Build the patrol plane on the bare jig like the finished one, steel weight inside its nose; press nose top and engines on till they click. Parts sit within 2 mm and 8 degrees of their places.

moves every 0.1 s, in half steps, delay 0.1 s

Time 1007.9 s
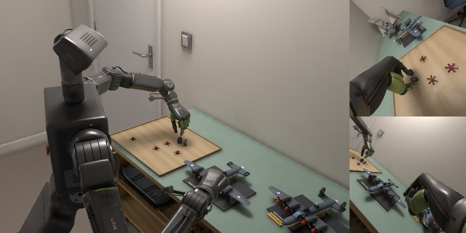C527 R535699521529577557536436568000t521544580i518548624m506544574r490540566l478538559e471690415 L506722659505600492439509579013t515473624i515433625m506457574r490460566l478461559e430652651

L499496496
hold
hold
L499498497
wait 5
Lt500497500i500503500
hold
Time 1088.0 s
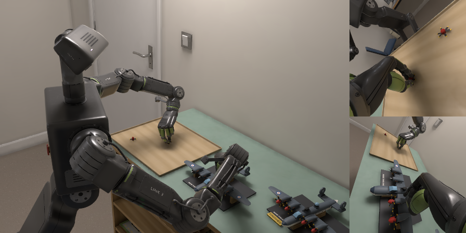C527 R544717561498599516486484598000t521544580i518547624m506544574r490540566l478538559e510685468 L493729654517598488556500583003t514465624i524447626m507447625r490459562l479460555e441650648

L514444462511496483500
L524446441515494471500
L529458421518492462500
L532474407522492457500t503494499m499503499r500500499e438480513
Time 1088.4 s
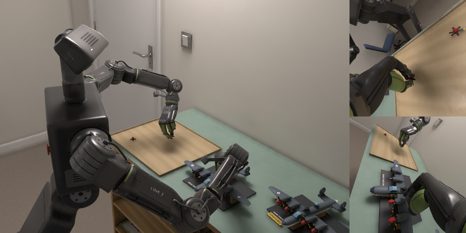C527 R544717561498599516486484598000t521544580i518547624m506544574r490540566l478538559e510685468 L498718646533594498552484584003t514465624i524447626m507447625r490459562l479460555e427643653

R499494497 L533488397526492452500e448482509
R499490497 L533498386529490449500
R498484499 L525500390527492450500
R497482503 L515500406521494459500m501500500e504500499
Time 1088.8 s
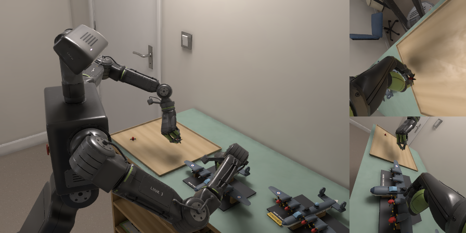C527 R544716561498599516486484598000t521544580i518547624m506544574r490540566l478538559e510684469 L506716625563575519534451580003t515465625i524446626m506449624r490459561l479460555e419641654

R494480506 L510504421517496466500
R492482505 L510504425517496470500
R487486512 L506506426519496471500e535544491
R477490522 L507504422520496469500e534568489
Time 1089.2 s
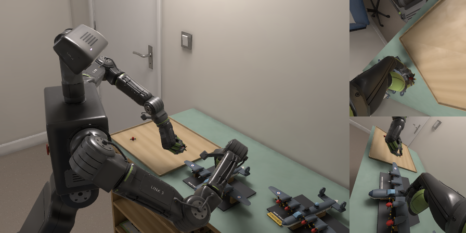C527 R543712562498599516486484598000t521544580i518547624m506544574r490540566l478538559e511683470 L509716609579554530517434573003t515465625i524446626m507448625r490459561l479460555e424645653

R473492528 L507504422519494466500e537586481
R468492535 L508502420522492463500e547598470
R454496551 L505504404526492458500e568614448
R443498564 L504506391529492455500e575630423
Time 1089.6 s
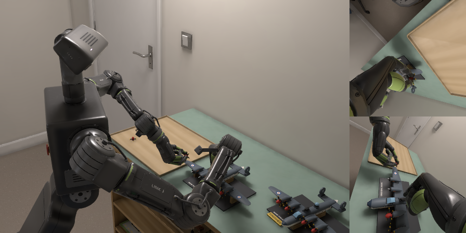C527 R537711570498599515486485598000t521544580i518547624m506544574r490540566l478538559e511684475 L511716593587528541495422563003t515465625i524446626m507448625r490459561l479460555e435666646

R446502559 L502512401526492458500
R458508546 L501518422521494467500
R473518528502500501500 L501524451514498480500
R486522514 L504528478508500490500
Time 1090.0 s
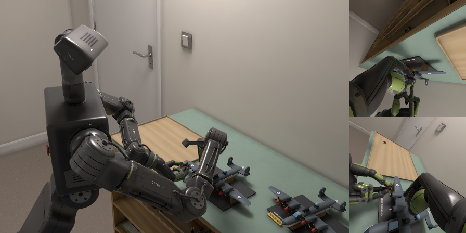C527 R527713582498599516486484598000t521544580i518547624m506544574r490540566l478538559e508686483 L511718574588497548471418549003t515465625i524446626m507448625r490459561l479460555e444686630

R494518504 L504522495
R498510499500500500500 L504514501503500499500
R499504497 Lt501495499i499505498
R499500497
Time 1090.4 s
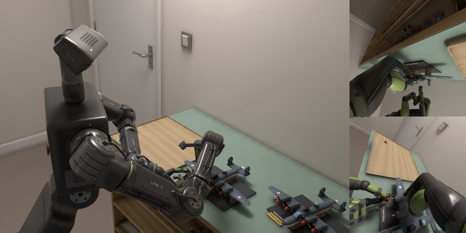C527 R526716583498599516486484598000t521544580i518547624m506544574r490540566l478538559e507687483 L512723573587493548468418547003t515465625i524446626m507448625r490459561l479460555e444688629

L499498497
hold
hold
hold
R499498496
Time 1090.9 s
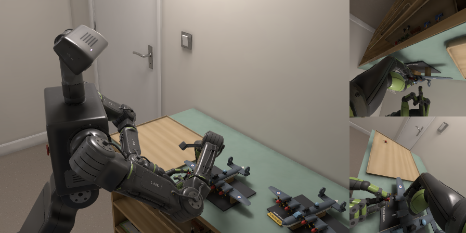C527 R526716583498599516486484598000t521544580i518547624m506544574r490540566l478538559e507687483 L512723573587493548468418547003t515465625i525446626m507448625r490459561l479460555e444688629

R500498494
L498498499
R499498497
hold
hold
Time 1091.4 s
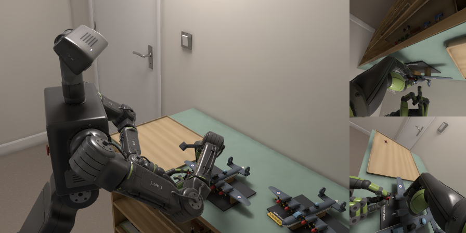C527 R526717583498599516486484598000t521544580i518547624m506544574r490540566l478538559e507687483 L512723573587493548468418547003t515465625i525446626m507448625r490459561l479460555e444688629

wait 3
R498504499 L502500501501500496500
R498510499 L503502503502502494500
R499514497 L502502505502502494500
R499514497 L502500505500502494500
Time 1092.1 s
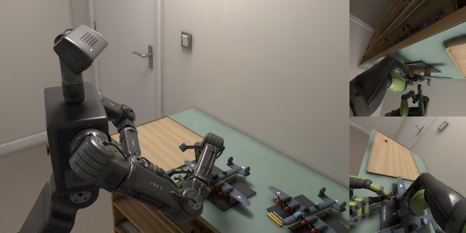C527 R526719583498599516486484598000t521544580i518547624m506544574r490540566l478538559e507688483 L513723574588490547466418546003t515465625i525446626m507448625r490459561l479460555e444688629

R499516497 L503500503
R499520497 L505498504
R499528497 L506498502
R499534496 L506498502
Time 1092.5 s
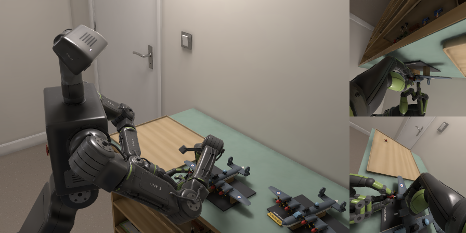C527 R526720583498598517486483597000t521544580i518545623m506544574r490540566l478538559e506688483 L514723575588489547465419546003t515465625i525446626m507448625r490459561l479460555e443687630

R498536493 L505498504
R498536493i499503501 L505498504
L507498505
Ri499504501 L510496508
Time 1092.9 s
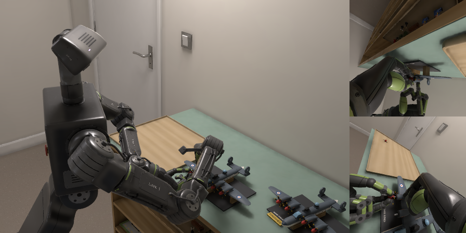C527 R526720584498598518486482597000t521544580i518544623m506544574r490540566l478538559e506689483 L514723575588489547465419547003t515465625i525447626m507448624r490459561l479460555e443687630

R500538494 L513496511
R500540494 L517498512
R498542493 L522498516
R498544493i499505502 L525498520
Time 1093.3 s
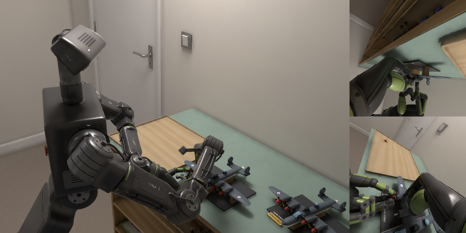C527 R526720583499598519486481597000t521543580i518544623m506544574r490540566l478538559e506689483 L515723576588489547465419547003t515465625i524447626m507448624r490459561l479460555e443686631

R500546494 L530496524
R498548495493500502500i499506502 L532496524t501493498
R498550495i499507502 L532494524
Ri499508502 L530494522
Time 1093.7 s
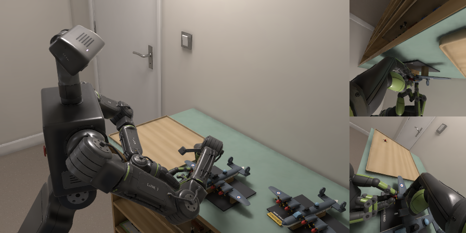C527 R526720583500598519487481597000t521544580i518546624m506544574r490540566l478538559e506689483 L516724577588490546466419547003t513467625i524449625m506449624r490459561l479460555e443685631

R497546497 L520494514
R497540497 L511494506
R497536497 L503494499e508498496
R498528495 L498496495
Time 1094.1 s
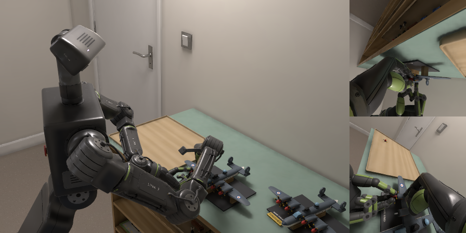C527 R526720583499598518486482597000t521544580i518545623m506544574r490540566l478538559e506689483 L516723577588489547465419546003t514466625i524448625m507448624r490459561l479460555e444686631

R498522495i498512503 L498496495500500500500
R498516495
R498514495i498509503
Ri498510503
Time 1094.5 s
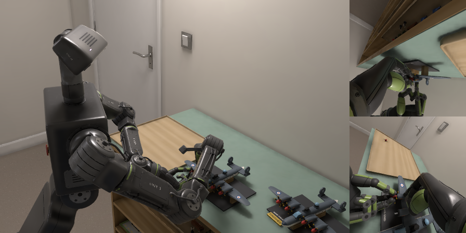C527 R526720583498599517486483598000t521544580i517546624m506544574r490540566l478538559e506688483 L516723577587489547465419546003t514465625i525447626m507448624r490459561l479460555e444686631

Ri498510502
hold
R499514497
R499506497 Lt501495499m499502500
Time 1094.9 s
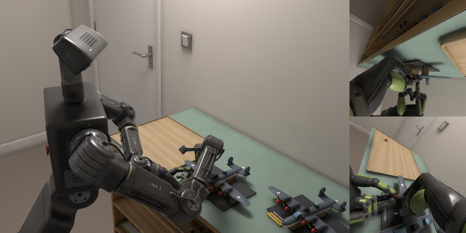C527 R526720583498599517486483598000t521544580i517548625m506544574r490540566l478538559e506688483 L516723576587489547465419546003t514465625i525447626m507448625r490459561l479460555e444686631

R500502500
R500494500i498509502 L501498498
R500488500
R499486497 L498498499
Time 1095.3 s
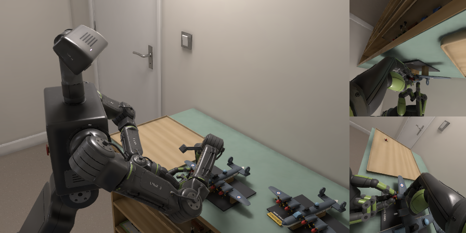C527 R526719583498599515486484598000t521544580i516552626m506544574r490540566l478538559e507688484 L516723576588489547465419547002t514465625i524447626m506449625r490459561l479460555e444686631

R497486497i500499500
Ri501496499
Ri501496499
hold
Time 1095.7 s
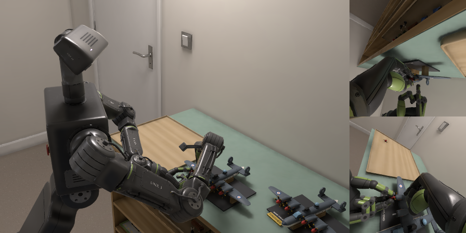C527 R526717583498599516486484598000t521544580i517549625m506544574r490540566l478538559e507687484 L516723576588489547465419547002t514465625i524447626m506449625r490459561l479460555e444686631

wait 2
Lt500497499i499502499
Lt501500500i501500500m500501500
Lt500502500i500498500m500498500
Lt500504500i500496500m500495500
Lt500510500i499487500m500486500r500500501l500500501
Lt501508500i500483500m500482500r500500502l500500502
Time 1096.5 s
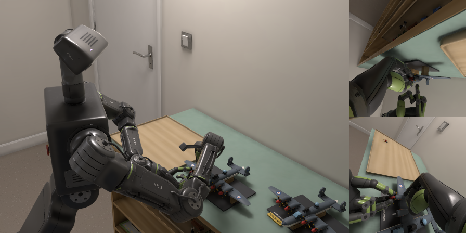C527 R526717583498599516486484598000t521544580i517548625m506544574r490540566l478538559e507687484 L516723577587489547465419546008t514468625i524445625m506446625r490459561l479460555e444686631

Lt501504499i499484499m500488500r500501503l500501503
Lt501500500i499490499m500496501r500500502
Lt500499500i499499500r500500502l500500502
Lt500499500i500504501m501502500r500500502
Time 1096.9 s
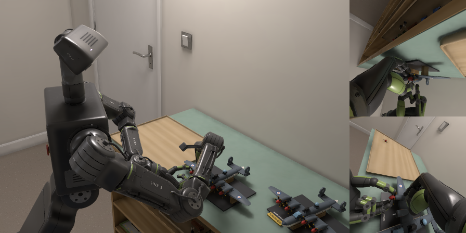C527 R526718583498599516486484598000t521544580i517548625m506544574r490540566l478538559e507687484 L516723577588489547465419546030t515474625i523427625m506432626r490460564l479461558e444686631

Li500506501l500500501
hold
hold
L497498497i500502499
L496498494i500502499
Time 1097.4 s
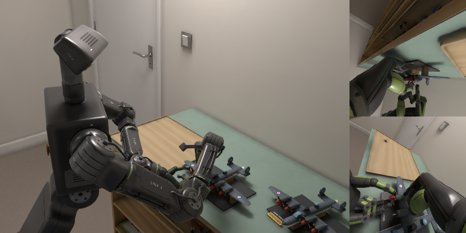C527 R526718583498599516486484598000t521544580i517548625m506544574r490540566l478538559e507687483 L516723577588489547465419546026t515473624i524432626m507433625r491460566l479461559e444686631

L492498493
L490498492
L487498489i500499500
L484498486
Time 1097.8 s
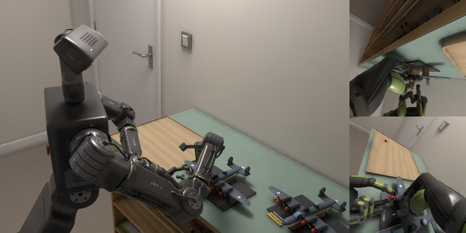C527 R526718583498599516486484598000t521544580i517548625m506544574r490540566l478538559e507687483 L514723576588489547465419547025t515473624i524434625m507433625r491460566l479461559e444686630

L484498486
L487494489
L493490495
L497484501
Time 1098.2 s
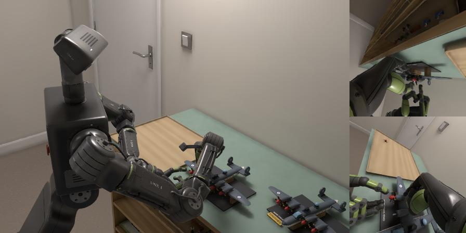C527 R526718583498599516486484598000t521544580i517548625m506544574r490540566l478538559e507687483 L511723573588489547465419547025t515473624i524433625m507433625r491460566l479461559e443688629

L498478510499500502500
L495478526495504509500
L489484547490506516500
L481488576485510524500
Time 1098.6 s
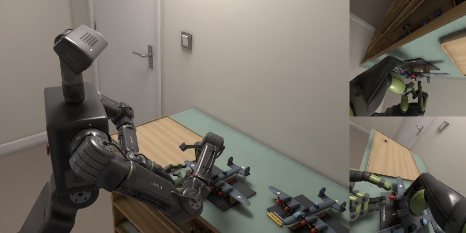C527 R526718583498599516486484598000t521544580i517548625m506544574r490540566l478538559e507687484 L511720576588492546468419548025t515473624i524433625m507433625r491460566l479461559e442685633

L472492600481514534500
L467490607480514537500
L466490600480512537500
L465492590481512534500
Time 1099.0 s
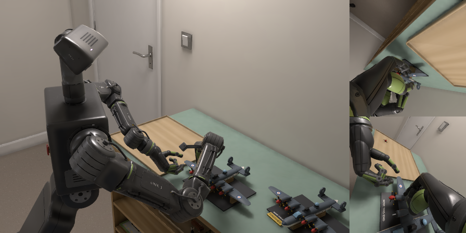C527 R526718583498599516486484598000t521544580i517548625m506544574r490540566l478538559e507687483 L506719595591518537491420560025t515473624i524433625m507433625r491460566l479461559e425664649

L468492576483510528500
L473492563487508525500e448438509
L476494555489508524500e463454503
L474494554490508522500e464470500
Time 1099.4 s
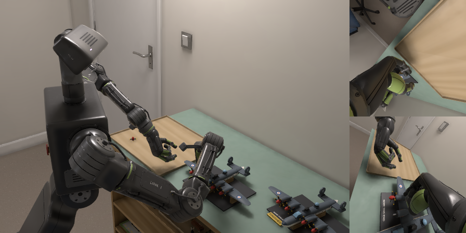C527 R526718583498599516486484598000t521544580i517548625m506544574r490540566l478538559e507687483 L499719613586543525515429569025t515473624i524433625m507433625r491460566l479461559e406644654

L469496555489508524500
L467494556489508526500
L463494555488510528500
L458494563489512530500
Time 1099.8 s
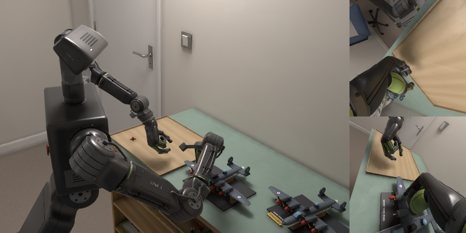C527 R526717583498599516486484598000t521544580i517548625m506544574r490540566l478538559e507688483 L492718626578560516531439573025t515473624i524433625m507433625r491460566l479461559e398641653

L444494578486516538500
L430494587484516545500
L423492589485518548500
L419494588487518548500
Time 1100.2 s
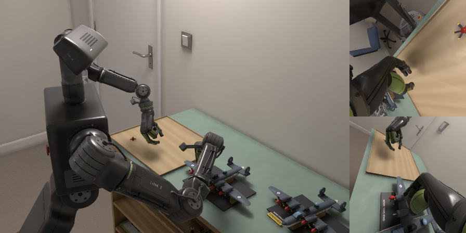C527 R526718583498599516486484598000t521544580i517548625m506544574r490540566l478538559e507688483 L479718643559581501554459574025t515473624i524433625m507433625r491460566l479461559e397641653

L414498584489518549500
L413506575489516547500
L420516562493514542500e547502506
L436522547497512533500
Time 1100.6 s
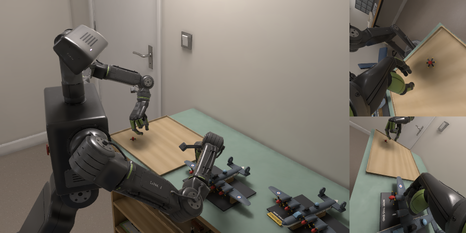C527 R526718583498599516486484598000t521544580i517548625m506544574r490540566l478538559e507687483 L460720660529595487572487568025t515473624i524433625m507433625r491460566l479461559e405641654

L460520528499508521500
Re501500504 L476518513500504513500e515526499
L485516507501502509500e503540497
R499496497 L485516505502502507500e498538495
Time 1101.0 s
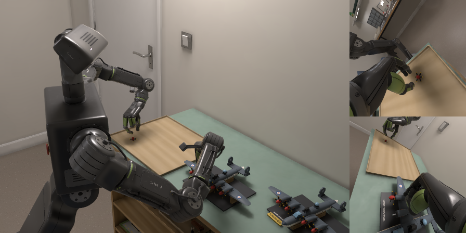C527 R526718583498599516486484598000t521544580i517548625m506544574r490540566l478538559e507688483 L452724666515597483576499564025t515473624i524433625m507433625r491460566l479461559e408646654

L491512501e503526499
L497506497e503510499
Le503506499
hold
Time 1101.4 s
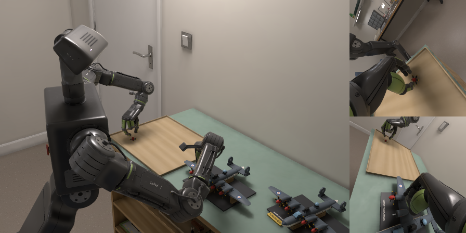C527 R526717583498599516486484598000t521544580i517548625m506544574r490540566l478538559e507687483 L451727667513598484577500564025t515473624i524433625m507433625r491460566l479461559e408649654

hold
hold
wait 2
L501500498
L501504498
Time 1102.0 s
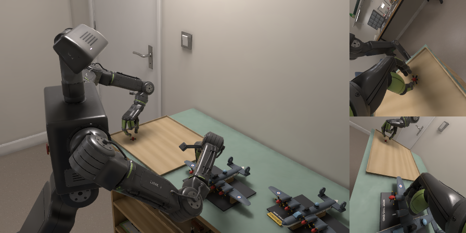C527 R526717583498599516486484598000t521544580i517548625m506544574r490540566l478538559e507687483 L451727666513598484577500564025t515473624i524433625m507433625r491460566l479461559e408649654

L501510496
L501516496e509518499
L501518496e504524495
L500518494502500501500e503524497
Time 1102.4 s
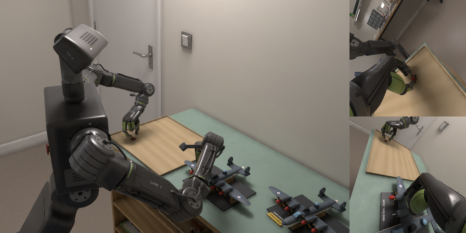C527 R526718583498599516486484598000t521544580i517548625m506544574r490540566l478538559e507687483 L452730666513598484577500564025t515473624i524433625m507433625r491460566l479461559e409652653

L499512496e503516497
L499506496
L499500497
hold
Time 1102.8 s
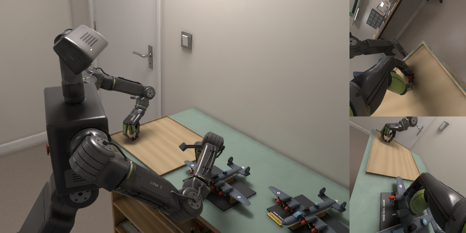C527 R526717583498599516486484598000t521544580i517548625m506544574r490540566l478538559e507687483 L452733666513598485577500564025t515473624i524433625m507433625r491460566l479461559e409654653

hold
hold
Lt500495500i500503500m500505500
hold
Lt500495500i500503500m500505500
